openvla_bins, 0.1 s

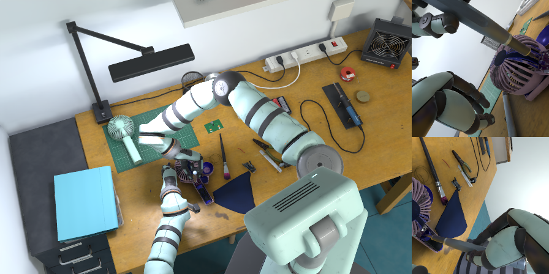R -34 119 1446, 15 85 50, 98 -20 5, 2, tips 12 29 105, 13 50 106, 6 37 54. L -129 134 1530, -28 9 95, 4 100 -8, 9, tips 12 -29 104, 17 -50 105, 4 -50 105. Camera 1460, 0 -48 -88

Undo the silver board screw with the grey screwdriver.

129 128 128 130 137 155 0 129 130 128 129 127 127 128 128 127 128 128 128 128 128 128 27 128 128 128 128 128 128 128 128 128
